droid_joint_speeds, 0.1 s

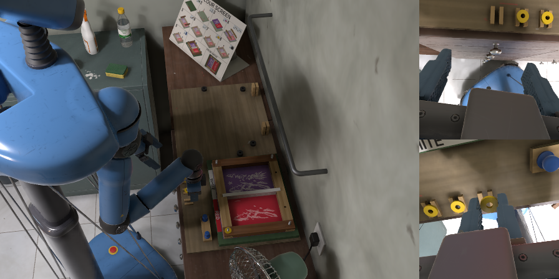R joints 7 -19 127 0 -108 31, 309 -243 76, 0 1 -100, -62 -79 -1, 23. L joints -45 -22 128 0 -71 0, 320 -24 107, 40 -40 -82, -71 -70 -1, 94. Torso joints 827. Base. Camera -308 -947 1547, 45 45 -77, 71 -71 0

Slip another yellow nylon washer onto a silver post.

[0.70, 0.46, -0.32, 0.00, -0.14, -0.70, 0.81, -0.01, -0.01, 0.00, -0.01, 0.00, 0.01, 0.00, 0.000, 0.000, 0.000, 0.00]
